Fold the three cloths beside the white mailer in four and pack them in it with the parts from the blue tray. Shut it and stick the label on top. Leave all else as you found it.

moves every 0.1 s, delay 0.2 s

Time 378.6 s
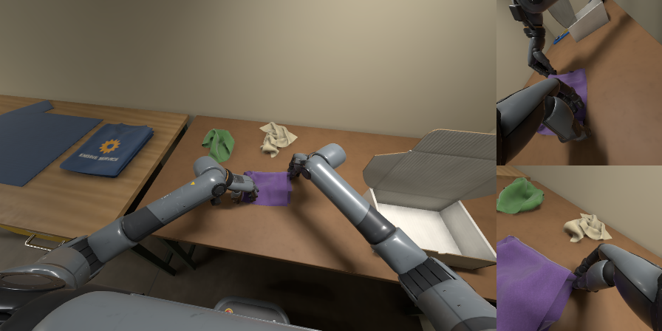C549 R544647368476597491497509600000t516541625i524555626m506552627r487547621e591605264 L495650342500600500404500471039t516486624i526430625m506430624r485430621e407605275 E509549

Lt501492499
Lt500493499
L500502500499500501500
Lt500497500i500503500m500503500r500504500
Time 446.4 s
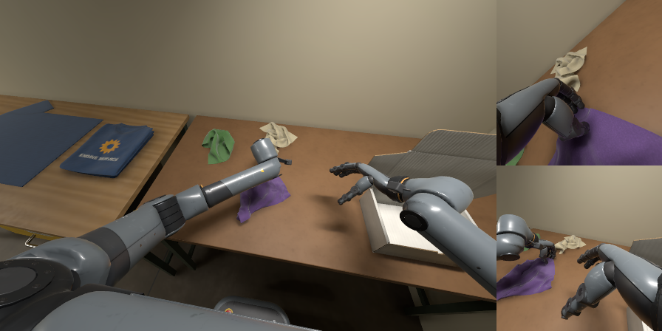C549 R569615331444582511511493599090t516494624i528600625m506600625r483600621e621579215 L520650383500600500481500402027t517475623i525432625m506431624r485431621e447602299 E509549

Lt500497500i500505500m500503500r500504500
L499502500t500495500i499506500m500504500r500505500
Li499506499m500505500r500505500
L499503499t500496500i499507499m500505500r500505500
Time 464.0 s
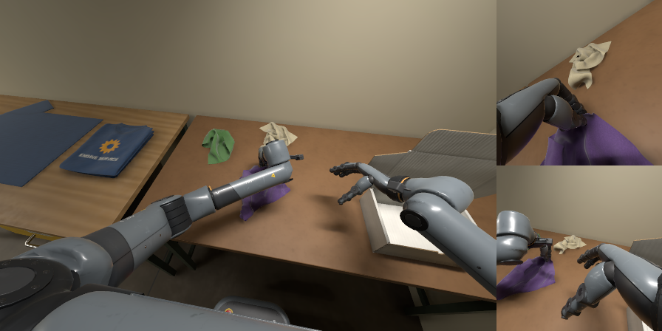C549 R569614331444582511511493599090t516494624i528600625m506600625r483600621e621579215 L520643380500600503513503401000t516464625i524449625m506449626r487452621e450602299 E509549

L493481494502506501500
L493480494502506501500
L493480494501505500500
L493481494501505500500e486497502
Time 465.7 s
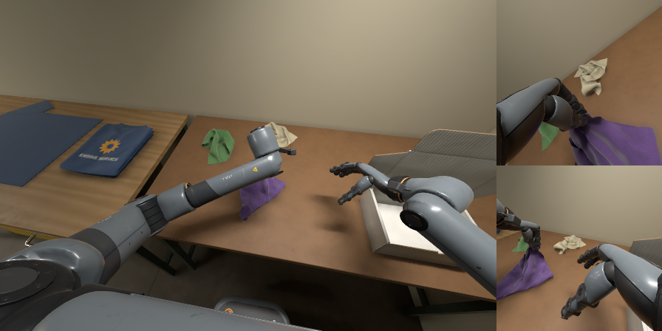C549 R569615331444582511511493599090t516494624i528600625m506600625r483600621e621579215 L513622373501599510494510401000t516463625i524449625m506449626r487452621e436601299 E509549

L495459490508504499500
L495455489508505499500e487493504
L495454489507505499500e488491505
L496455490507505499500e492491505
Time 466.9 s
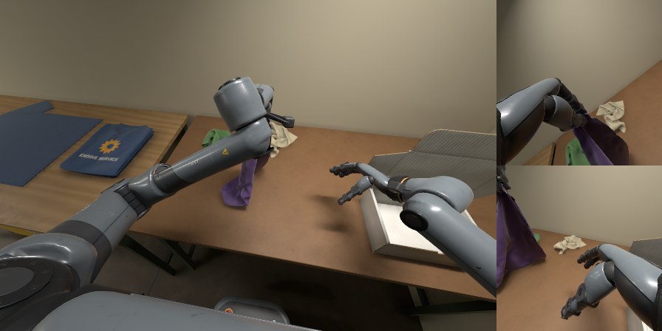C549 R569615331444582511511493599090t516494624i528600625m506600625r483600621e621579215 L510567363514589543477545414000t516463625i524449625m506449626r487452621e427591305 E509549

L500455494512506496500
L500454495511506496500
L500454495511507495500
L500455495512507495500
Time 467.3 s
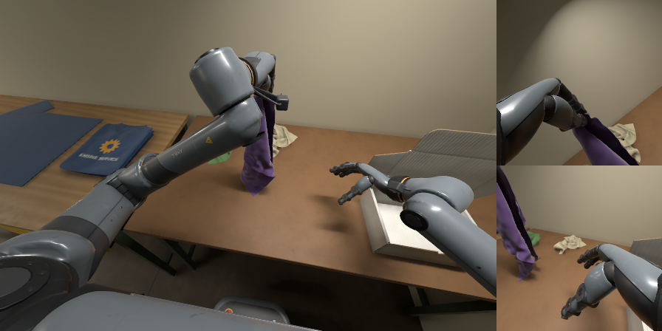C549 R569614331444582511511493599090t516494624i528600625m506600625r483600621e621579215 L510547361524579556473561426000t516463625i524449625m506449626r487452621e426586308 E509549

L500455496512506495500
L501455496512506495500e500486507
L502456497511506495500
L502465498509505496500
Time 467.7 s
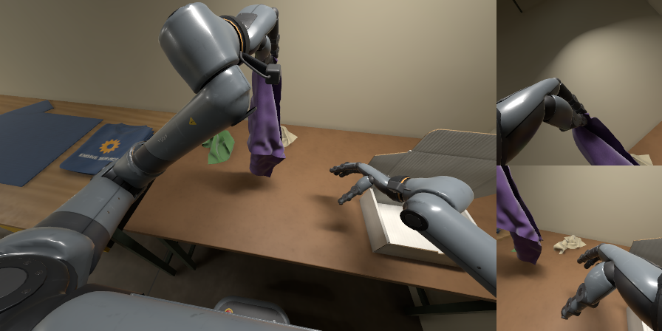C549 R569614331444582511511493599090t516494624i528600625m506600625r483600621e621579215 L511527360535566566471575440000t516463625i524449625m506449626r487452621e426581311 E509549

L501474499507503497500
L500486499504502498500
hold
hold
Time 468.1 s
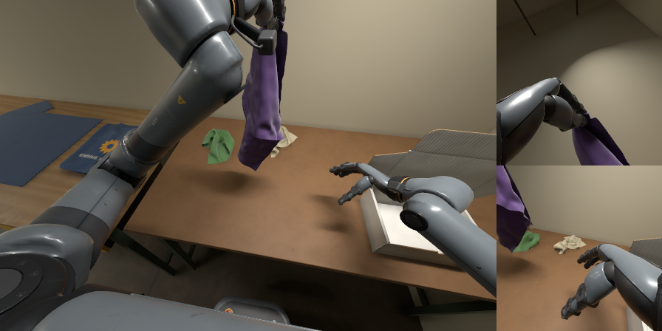C549 R569615331444582511511493599090t516494624i528600625m506600625r483600621e621579215 L511514359541557571471582450000t515463625i524449625m506449626r487452621e427577313 E509549

hold
hold
hold
hold
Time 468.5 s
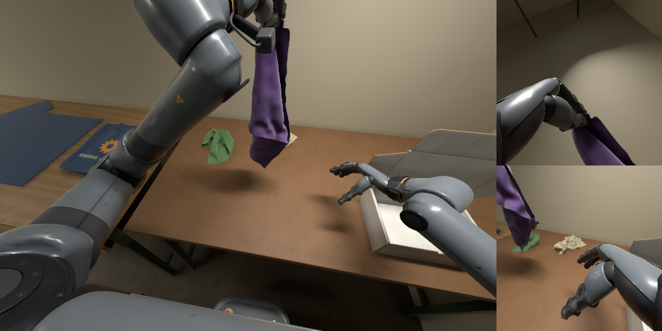C549 R569615331444582511511493599090t516494624i528600625m506600625r483600621e621579215 L511515359541557571471582450000t515463625i524449625m506449626r487452621e427578313 E509549

L500500500
hold
hold
hold
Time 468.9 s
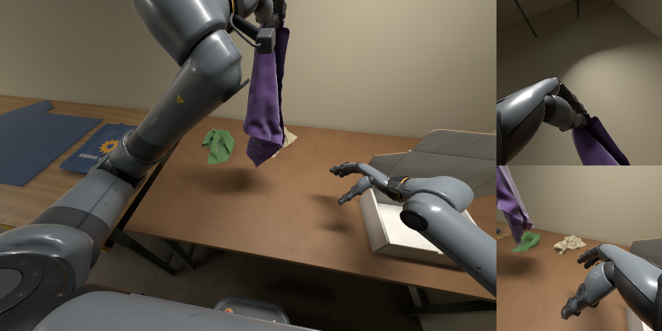C549 R569615331444582511511493599090t516494624i528600625m506600625r483600621e621579215 L511515359541557571471582450000t515463625i524449625m506449626r487452621e427578313 E509549

hold
hold
hold
hold
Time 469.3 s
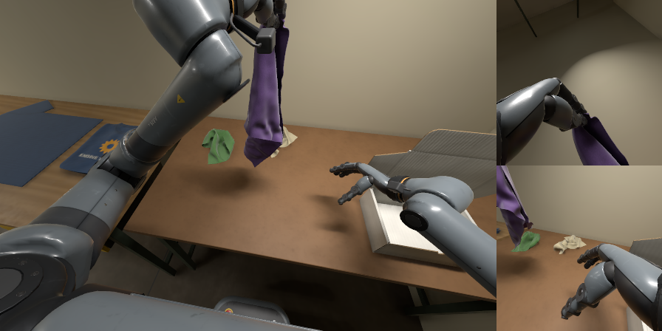C549 R569615331444582511511493599090t516494624i528600625m506600625r483600621e621579215 L511515359541557571471582450000t515463625i524449625m506449626r487452621e427578313 E509549

hold
hold
hold
hold
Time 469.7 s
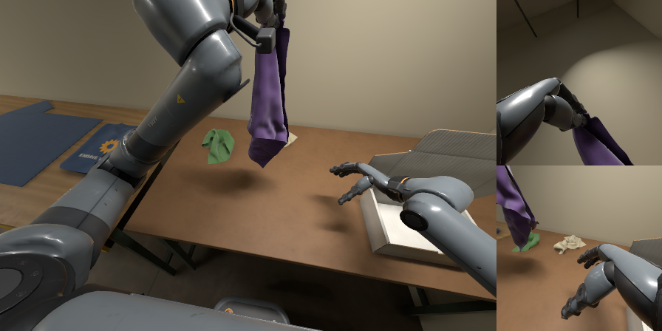C549 R569615331444582511511493599090t516494624i528600625m506600625r483600621e621579215 L511515359541557571471582450000t515463625i524449625m506449626r487452621e427578313 E509549

hold
hold
hold
hold
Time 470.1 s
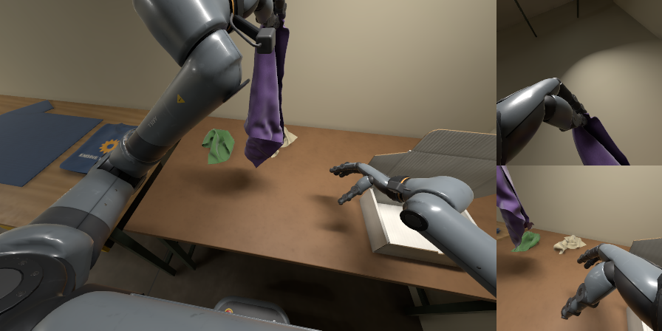C549 R569615331444582511511493599090t516494624i528600625m506600625r483600621e621579215 L511515359541557571471582450000t515463625i524449625m506449626r487452621e427578313 E509549

hold
hold
hold
hold
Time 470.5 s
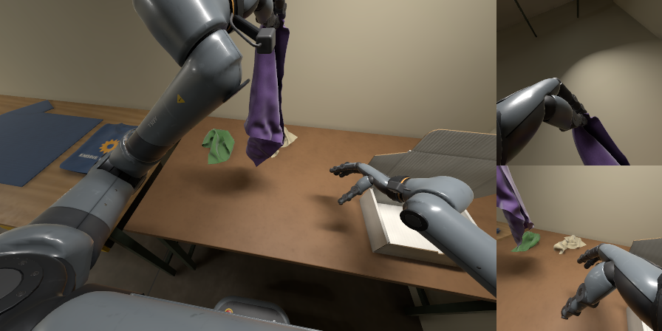C549 R569615331444582511511493599090t516494624i528600625m506600625r483600621e621579215 L511515359541557571471582450000t515463625i524449625m506449626r487452621e427578313 E509549

hold
hold
hold
hold
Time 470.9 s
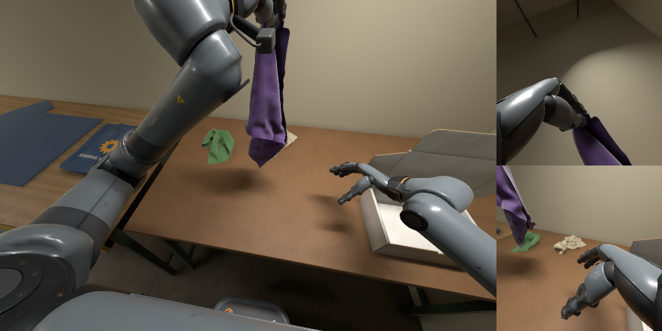C549 R569615331444582511511493599090t516494624i528600625m506600625r483600621e621579215 L511515359541557571471582450000t515463625i524449625m506449626r487452621e427578313 E509549

hold
hold
hold
hold
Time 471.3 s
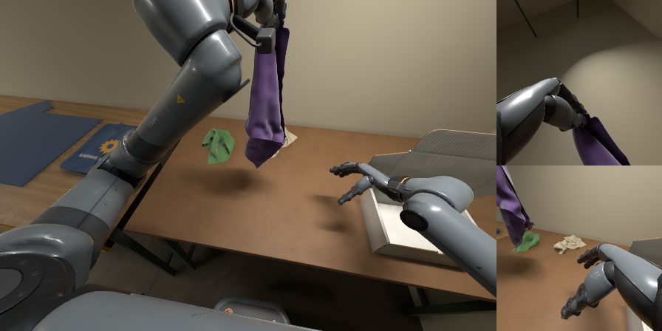C549 R569615331444582511511493599090t516494624i528600625m506600625r483600621e621579215 L511515359541557571471582450000t515463625i524449625m506449626r487452621e427578313 E509549

hold
hold
hold
hold
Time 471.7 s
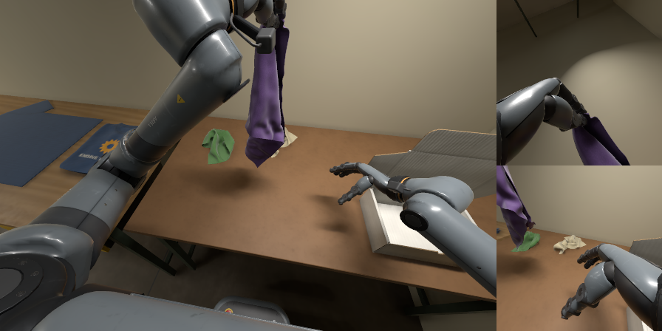C549 R569615331444582511511493599090t516494624i528600625m506600625r483600621e621579215 L511515359541557571471582450000t515463625i524449625m506449626r487452621e427578313 E509549

hold
hold
hold
hold
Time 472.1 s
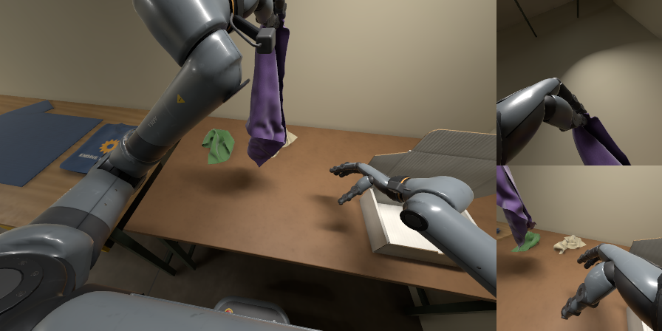C549 R569615331444582511511493599090t516494624i528600625m506600625r483600621e621579215 L511515359541557571471582450000t515463625i524449625m506449626r487452621e427578313 E509549

hold
hold
hold
hold
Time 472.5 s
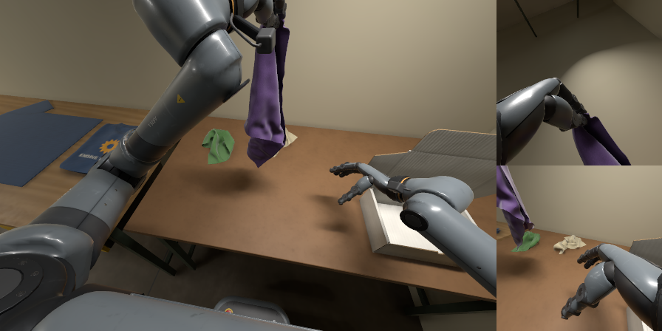C549 R569615331444582511511493599090t516494624i528600625m506600625r483600621e621579215 L511515359541557571471582450000t515463625i524449625m506449626r487452621e427578313 E509549

hold
hold
hold
hold
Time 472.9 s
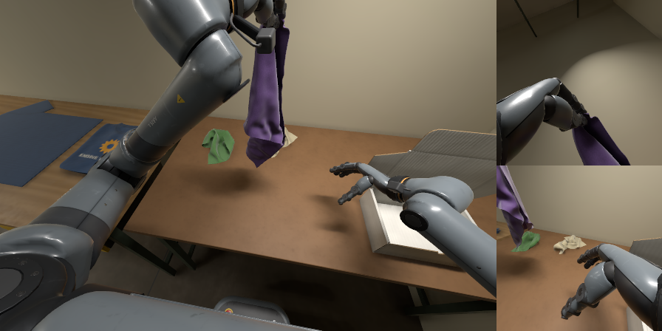C549 R569615331444582511511493599090t516494624i528600625m506600625r483600621e621579215 L511515359541557571471582450000t515463625i524449625m506449626r487452621e427578313 E509549

hold
hold
hold
hold
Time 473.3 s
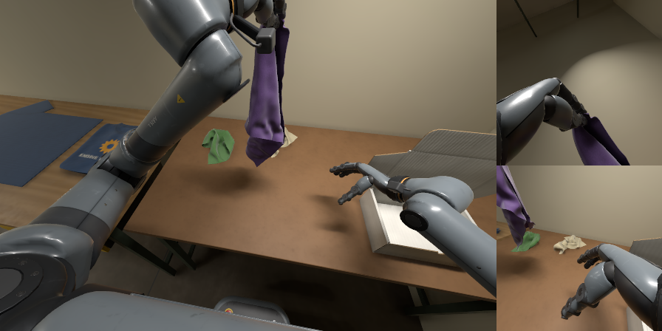C549 R569615331444582511511493599090t516494624i528600625m506600625r483600621e621579215 L511515359541557571471582450000t515463625i524449625m506449626r487452621e427578313 E509549

hold
hold
hold
hold
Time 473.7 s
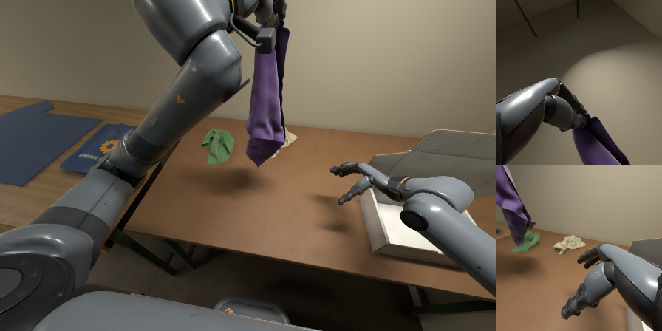C549 R569615331444582511511493599090t516494624i528600625m506600625r483600621e621579215 L511515359541557571471582450000t515463625i524449625m506449626r487452621e427578313 E509549

hold
hold
hold
R499499501500500502500 L499500500500502500500
R497499503500500504500 L499499500500505500500
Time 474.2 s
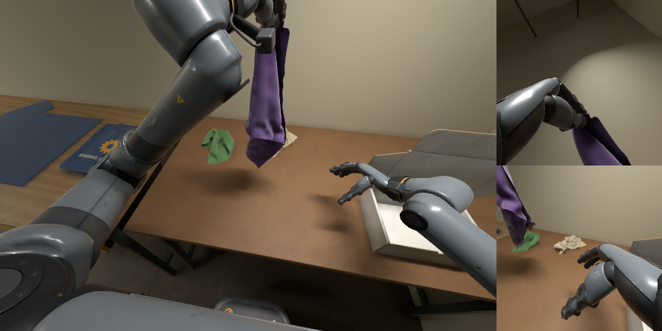C549 R569615331444582511511493599090t516494624i528600625m506600625r483600621e621579215 L511515359541557571471582450000t515463625i524449625m506449626r487452621e427578313 E509549

R495499505500500506500 L498499501500507500500
R494498506500500507500 L497500501500509500500
R494498507501500508500 L497500501500511500500
R494498507501500508500 L498500501500511500500
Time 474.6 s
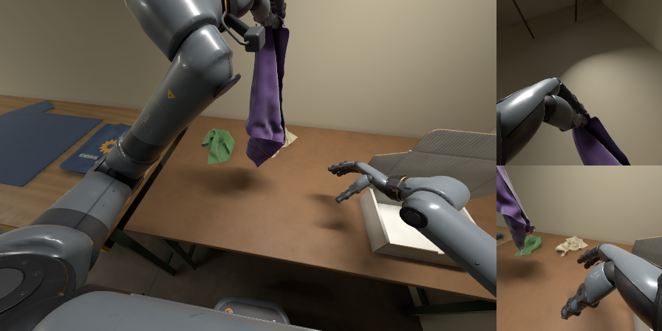C549 R567614333437577511511495599090t516494624i528600625m506600625r483600621e621580217 L511515359548558566466582453000t515463625i524449625m506449626r487452621e425579311 E509549

R494498507500500508500 L498500501500510499500
R494498507500501508500 L498500501500510499500
R494499506500501508500 L498500501500511500500
R493498506500500508500 L497500501500511500500
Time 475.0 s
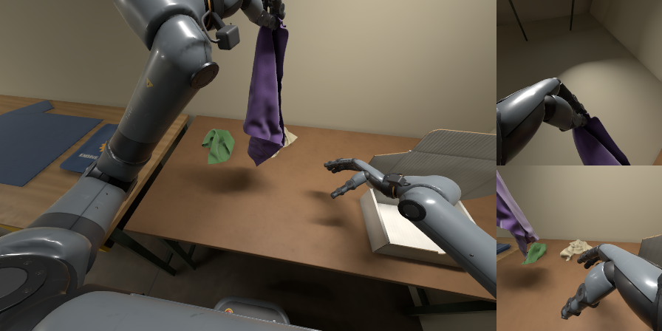C549 R564613337427568512512496599090t516494624i528600625m506600625r483600621e620583219 L511515359559557557459582460000t515463625i524449625m506449626r487452621e421581309 E509549

R493498507500500508500 L497500501500511500500
R494499507501500508500 L498500501500511500500
R494499507501500508500 L498500501500511500500
R494499506500500508500 L498500501500511500500
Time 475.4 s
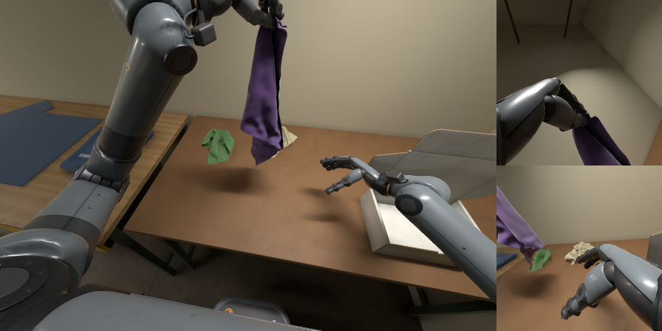C549 R560612340420558512513497599090t516494624i528600625m506600625r483600621e618587221 L510515359568558546453582467000t515463625i524449625m506449626r487452621e417580308 E509549

R493498506500500509500 L498500502500510500500
R494498507500501509500 L498500502500510500500
R494499507500501508500 L498499501500511500500
R494499506500500508500 L498499501500511500500
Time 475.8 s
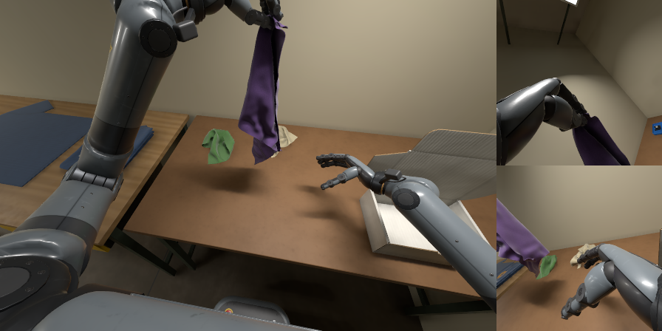C549 R558611342414549513513498599090t516494624i528600625m506600625r483600621e616591224 L510515360573558537448582474000t515463625i524449625m506449626r487452621e415579308 E509549

R493499507501500508500 L498500501500511500500
R493498507501500508500 L499500501500510499500
R495499505500500506500 L499500501500508499500
R497499503500500504500 L499500501500506500500
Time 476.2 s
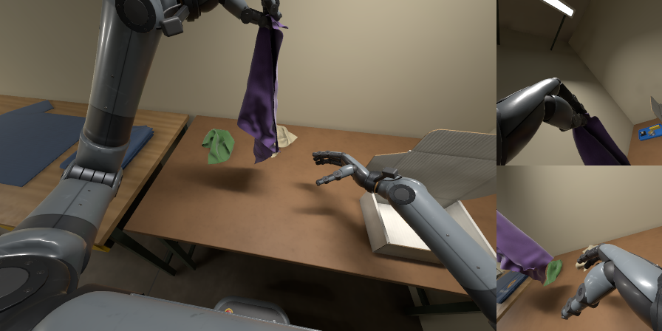C549 R555610345408538513514499599090t516494624i528600625m506600625r483600621e613595226 L509515360578557525445582483000t515463625i524449625m506449626r487452621e416578308 E509549

R498500502500500502500
L500499499500501500500
hold
hold
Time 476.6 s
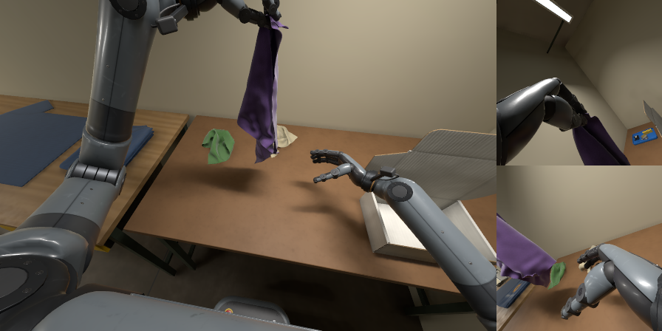C549 R553610346407534513513500599090t516494624i528600625m506600625r483600621e612597227 L509515360580557520445582486000t515463625i524449625m506449626r487452621e417578309 E509549

hold
hold
R495503502500501501500
R488506505
R480509508500502501500
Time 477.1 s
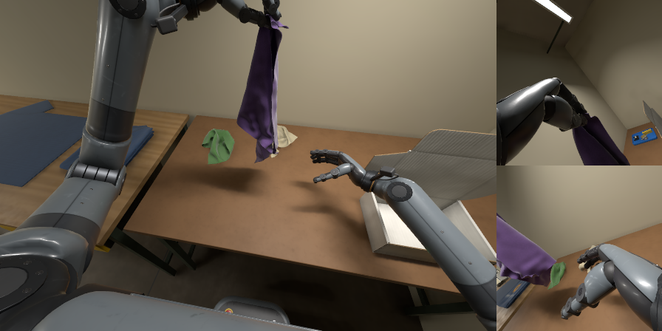C549 R552611347407534513514500599090t516494624i528600625m506600625r483600621e612597228 L509515360580557520445582486000t515463625i524449625m506449626r487452621e417578309 E509549

R474512510500503501500
R471512511
R471511511500503501500
R472509511
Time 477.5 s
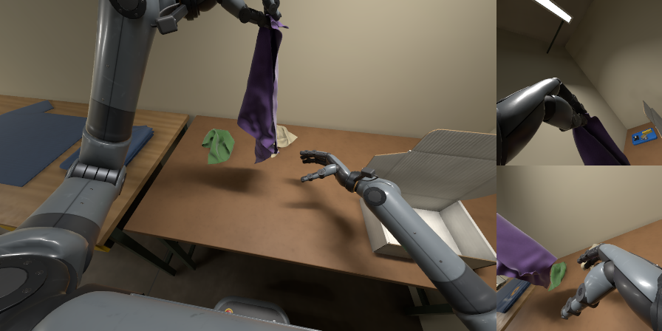C549 R541615351407533516517500599089t516494624i528600625m506600625r483600621e608602232 L509515360580557520445582486000t515463625i524449625m506449626r487452621e417578309 E509549

R472508510500503501500
R472505510501503501500
R471504510500503501500
R470502510500505500500
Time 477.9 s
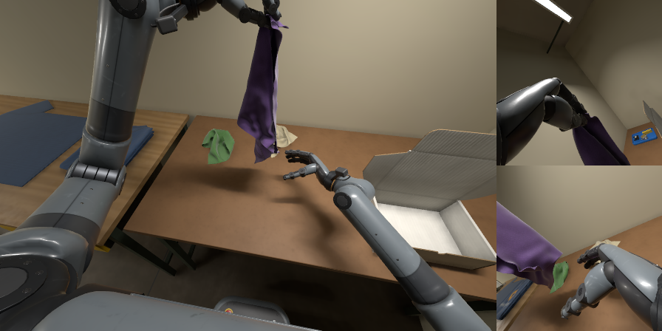C549 R530618355407531520521500598089t516494624i528600625m506600625r483600621e597610236 L509515360580557520445582486000t515463625i524449625m506449626r487452621e417578309 E509549

R470500509500506500500
R470499508500507500500
R470499509500507500500
R470498509500507500500e453512502
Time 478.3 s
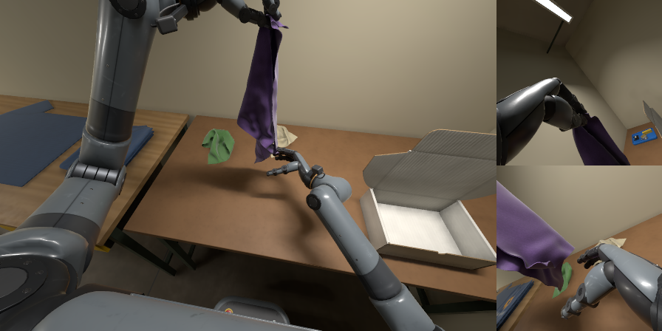C549 R518618360409531527528500596089t516494624i528600625m506600625r483600621e579619238 L509515360580557520445582486000t515463625i524449625m506449626r487452621e417578309 E509549

R470496508500507500500e461507504
R475497506500506500500e474503504
R482497505500504500500e484501504
R491498502e492500502
